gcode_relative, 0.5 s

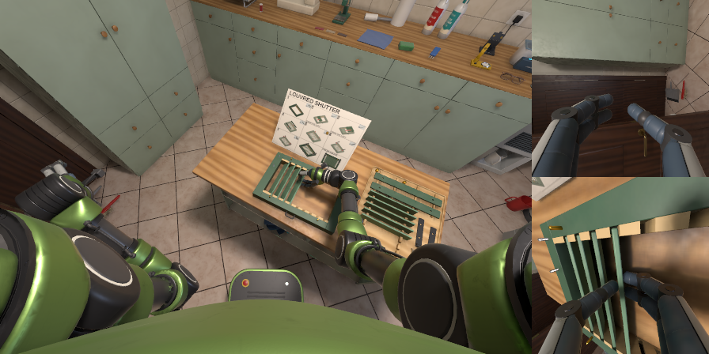R 589 -169 37, 24 49 -84, -39 -74 -54, 6, tips 0 -11 145, 12 12 146, -12 12 147. L 391 590 422, 64 72 -26, -20 -17 -96, 20, tips 0 19 146, 12 -18 147, -12 -18 147. Base. Camera 100 2 931, 49 1 -87, 2 -100 0

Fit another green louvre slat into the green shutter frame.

T1 G91 G1 X-1.0 Y-1.8 Z6.3 A0.0 B0.0 C0.0 S11.8
T1 M100 (thumb) 0.0 -4.0 1.4
T1 M100 (index) 0.0 1.2 0.2
T1 M100 (middle) 0.0 1.3 0.3
T2 G91 G1 X0.0 Y0.0 Z0.0 A0.0 B0.0 C0.0 S20.0
